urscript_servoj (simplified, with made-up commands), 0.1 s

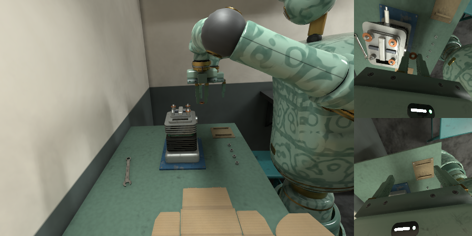R joints 123 68 -106 126 -115 109 -78, 398 -297 181, 0 0 -100, -99 -16 0, 104. L joints 126 6 -100 92 -95 99 -30, 433 -38 235, 0 -1 -100, -99 -15 0, 20. Torso joints 278. Base. Camera 380 678 458, 20 -90 -38, -98 -19 -6
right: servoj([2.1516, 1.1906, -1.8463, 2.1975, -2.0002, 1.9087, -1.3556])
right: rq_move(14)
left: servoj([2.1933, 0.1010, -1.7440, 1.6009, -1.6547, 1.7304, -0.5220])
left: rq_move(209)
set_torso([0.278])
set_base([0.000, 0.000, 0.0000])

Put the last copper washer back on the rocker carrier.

left: servoj([2.2112, 0.1273, -1.7879, 1.4787, -1.6454, 1.7764, -0.6966])
left: rq_move(255)
set_base([0.000, 0.000, 0.0002])
